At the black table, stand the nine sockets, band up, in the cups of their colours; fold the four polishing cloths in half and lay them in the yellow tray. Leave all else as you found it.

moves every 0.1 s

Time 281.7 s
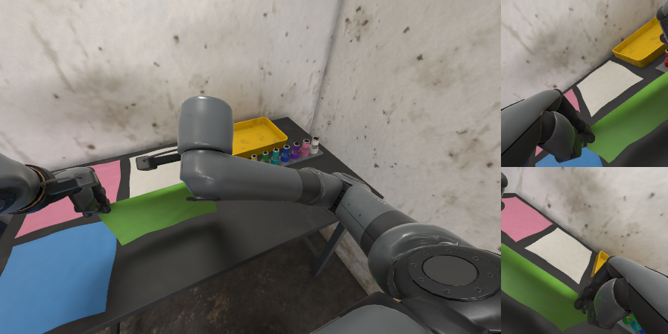C542 R467585330495600499461499592000t513548618i523542622m506561622r487548619e553589322 L424585311505600503539501408000t512453619i523459621m506439622r487452621e375530216

hold
hold
hold
hold
hold
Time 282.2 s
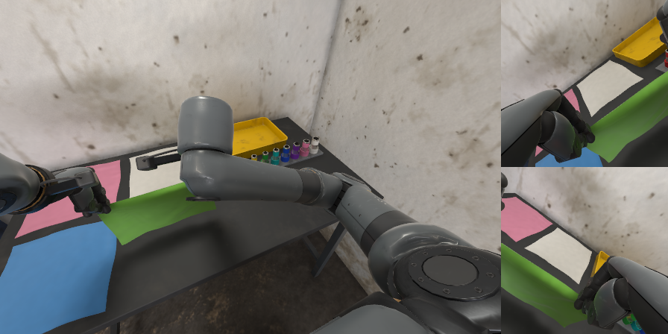C542 R467585330495600499461499592000t513548618i523542622m506561622r487548619e553590322 L424585311505600503539501408000t512453619i523459621m506439622r487452621e375530216

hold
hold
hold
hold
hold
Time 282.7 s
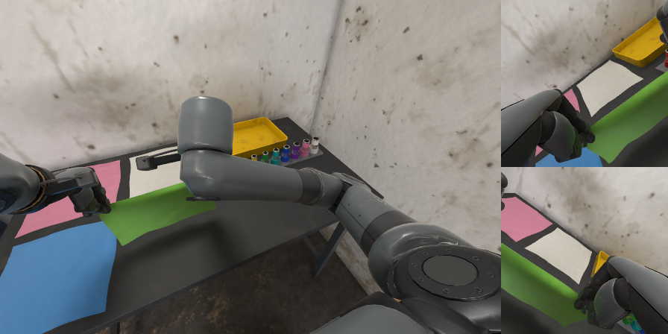C542 R467585330495600499461499592000t513548618i523542622m506561622r487548619e553590322 L424585311505600503539501408000t512453619i523459621m506439622r487452621e375530216

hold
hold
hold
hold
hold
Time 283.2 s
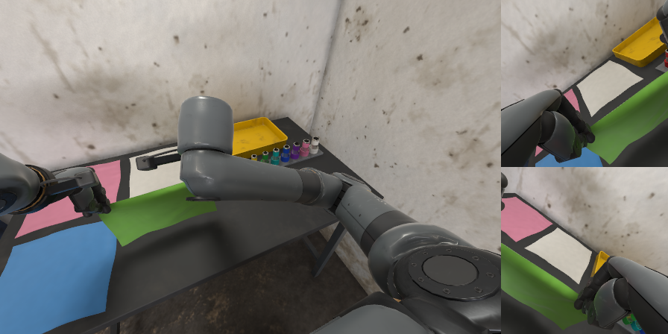C542 R467585330495600499461499592000t513548618i523542622m506561622r487548619e553590322 L424585311505600503539501408000t512453619i523459621m506439622r487452621e375530216

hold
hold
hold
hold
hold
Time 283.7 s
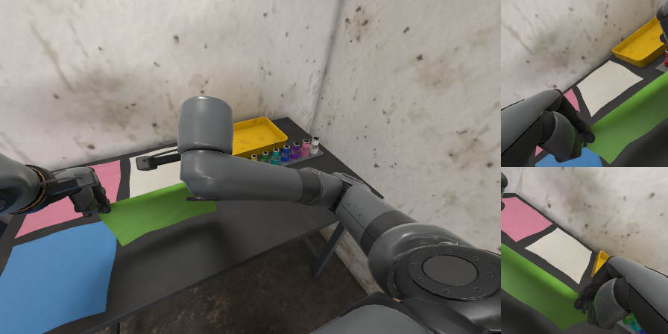C542 R467585330495600499461499592000t513548618i523542622m506561622r487548619e553590322 L424585311505600503539501408000t512453619i523459621m506439622r487452621e375530216

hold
B506500496
B520500487
B536499477
Re502497502 L499503506 B546499471
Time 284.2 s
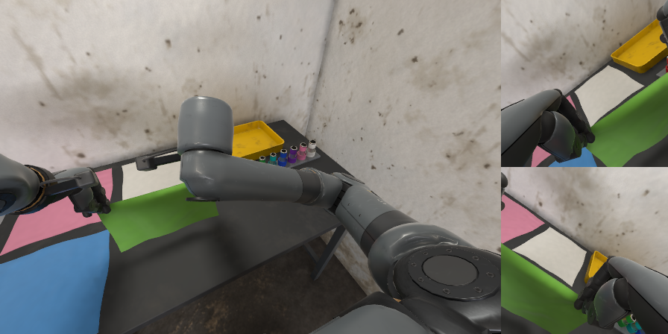C542 R467584330495600500461498592000t513548618i523542622m506561622r487548619e552590321 L423584311505600503539501408000t512453619i523459621m506439622r487452621e376530213

B547499471
R501500501 B540499477
L501498497 B524500486
R502497494
R501497494
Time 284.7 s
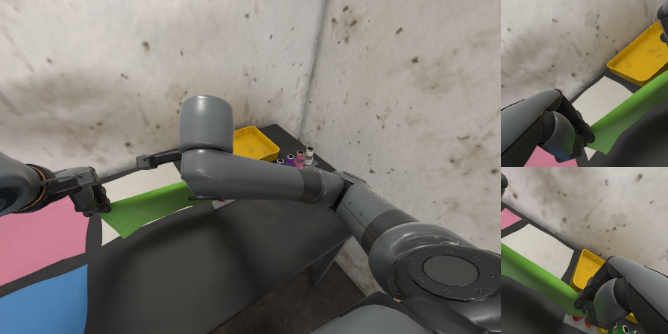C542 R468585329495600499461499592000t513548618i523542622m506561622r487548619e554589322 L424585311505600502539500408000t512453619i523459621m506439622r487452621e375530216

hold
hold
hold
hold
hold
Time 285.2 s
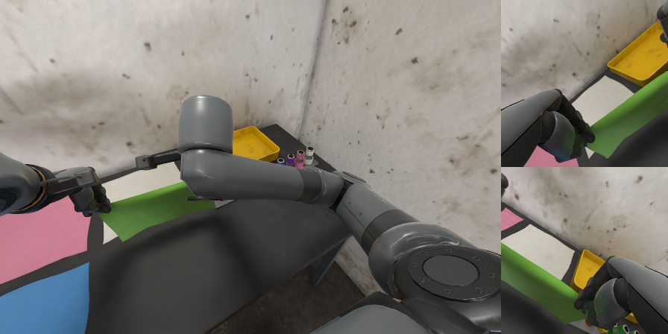C542 R468585329495600499461499592000t513548618i523542622m506561622r487548619e553588322 L424585311505600503539501408000t512453619i523459621m506439622r487452621e375530216

hold
hold
hold
hold
hold
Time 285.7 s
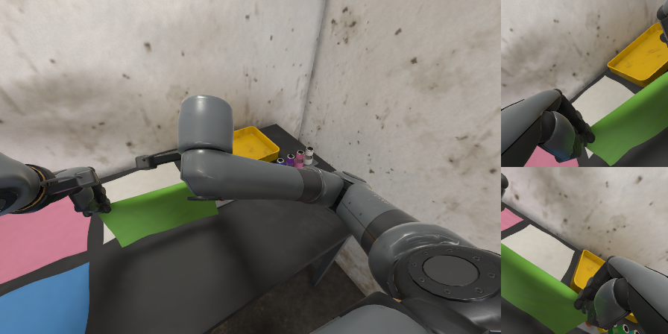C542 R468584329495600499461499592000t513548618i523542622m506561622r487548619e553589322 L424585311505600503539501408000t512453619i523459621m506439622r487452621e375530216

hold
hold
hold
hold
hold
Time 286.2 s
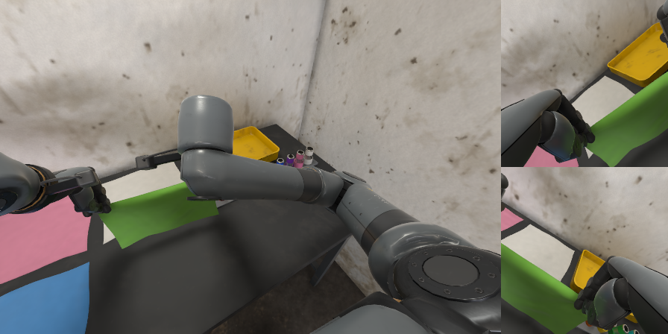C542 R468584330495600499461499592000t513548618i523542622m506561622r487548619e553589322 L424585311505600503539501408000t512453619i523459621m506439622r487452621e375530216

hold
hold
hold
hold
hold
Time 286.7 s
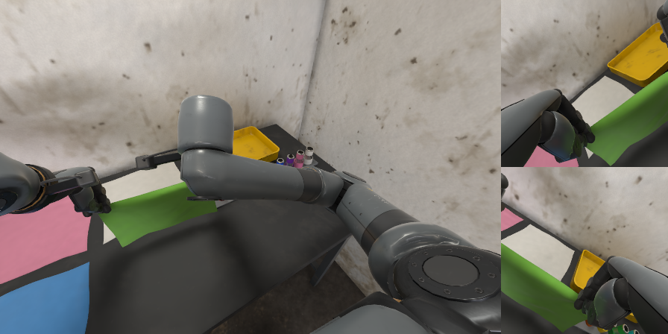C542 R468584330495600499461499592000t513548618i523542622m506561622r487548619e553589322 L424585311505600503539501408000t512453619i523459621m506439622r487452621e375530216

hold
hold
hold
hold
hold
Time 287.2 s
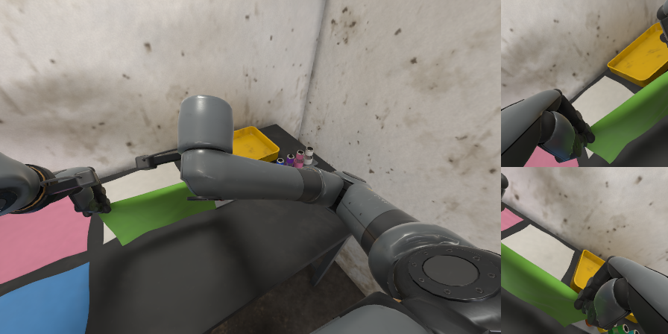C542 R468584330495600499461499592000t513548618i523542622m506561622r487548619e553589322 L424585311505600503539501408000t512453619i523459621m506439622r487452621e375530216

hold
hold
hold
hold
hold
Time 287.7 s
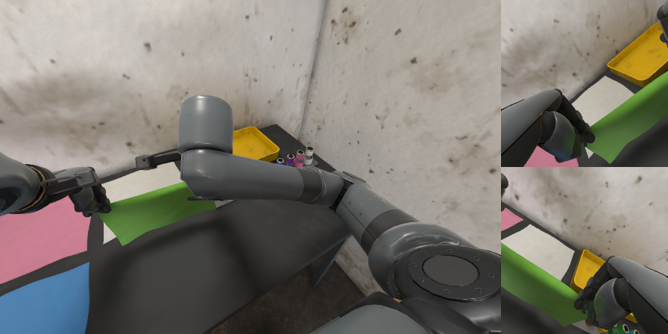C542 R468584330495600499461499592000t513548618i523542622m506561622r487548619e553589322 L424585311505600503539501408000t512453619i523459621m506439622r487452621e375530216

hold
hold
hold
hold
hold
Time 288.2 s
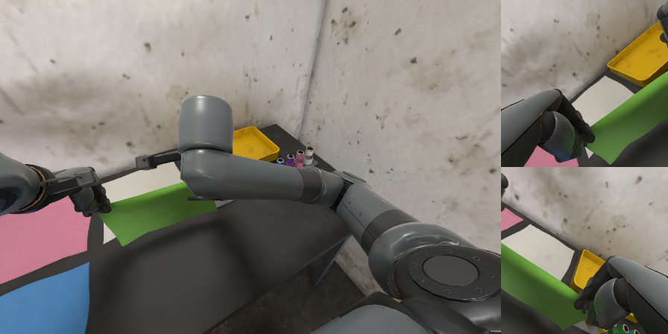C542 R468584330495600499461499592000t513548618i523542622m506561622r487548619e553589322 L424585311505600503539501408000t512453619i523459621m506439622r487452621e375530216

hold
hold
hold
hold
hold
